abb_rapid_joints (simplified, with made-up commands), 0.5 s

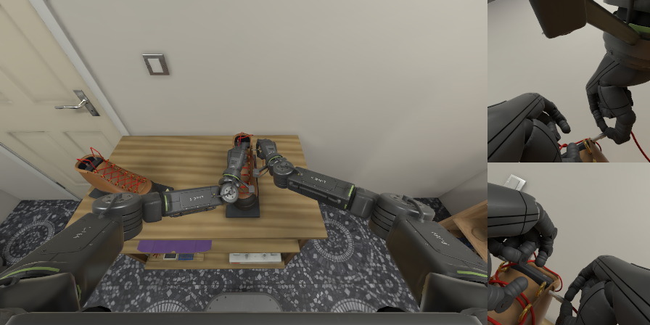R joints 50 30 -79 84 -32 -37 109, 648 -55 183, 59 31 -74, 77 5 63, 0, tips 15 31 90, 16 44 92, 5 37 54, -8 36 48, -18 35 44. L joints 50 20 -93 77 -63 -59 133, 622 -8 198, 84 -32 -45, -47 1 -88, 7, tips 14 -26 90, 15 -53 92, 5 -36 62, -8 -34 55, -18 -32 50. Torso joints 852. Base. Head 0 50. Camera 132 0 718, 64 0 -77, 0 -100 0
T_ROB_R: MoveAbsJ [49.7,30.2,-79.2,83.9,-31.6,-36.9,109.5], v10, fine, tool0;
T_ROB_R: g_MoveTo 0.0;
T_ROB_R: Set_thumb [14.6,31.0,90.1];
T_ROB_R: Set_index [15.8,44.5,91.6];
T_ROB_R: Set_middle [5.3,37.1,53.8];
T_ROB_R: Set_ring [-8.3,35.6,48.5];
T_ROB_R: Set_little [-18.4,34.7,44.1];
T_ROB_L: MoveAbsJ [50.3,20.0,-93.2,76.9,-63.2,-59.2,133.0], v10, fine, tool0;
T_ROB_L: g_MoveTo 6.6;
T_ROB_L: Set_thumb [14.4,-25.6,90.3];
T_ROB_L: Set_index [15.1,-53.3,91.6];
T_ROB_L: Set_middle [5.1,-36.4,62.1];
T_ROB_L: Set_ring [-8.1,-33.8,55.4];
T_ROB_L: Set_little [-17.8,-32.5,49.9];
Set_torso [852.2];
Set_base [0.0,0.0,0.0];
Set_head [0.1,50.1];

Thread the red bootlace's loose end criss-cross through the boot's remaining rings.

T_ROB_R: MoveAbsJ [47.7,27.0,-78.9,83.7,-34.8,-45.0,112.0], v30, fine, tool0;
T_ROB_R: g_MoveTo 0.6;
T_ROB_R: Set_thumb [15.1,34.2,88.1];
T_ROB_R: Set_index [16.8,39.7,88.7];
T_ROB_R: Set_middle [5.3,37.2,53.7];
T_ROB_R: Set_ring [-8.4,34.8,49.1];
T_ROB_R: Set_little [-18.1,34.8,44.2];
T_ROB_L: MoveAbsJ [51.2,18.4,-94.2,71.1,-67.1,-55.8,140.8], v50, fine, tool0;
T_ROB_L: Set_thumb [14.5,-26.0,90.8];
T_ROB_L: Set_index [14.9,-54.0,91.3];
T_ROB_L: Set_middle [5.5,-35.8,61.8];
T_ROB_L: Set_ring [-8.1,-34.2,55.6];
T_ROB_L: Set_little [-17.2,-32.4,49.8];
Set_base [-0.1,-0.1,0.0];
Set_head [0.0,50.0];
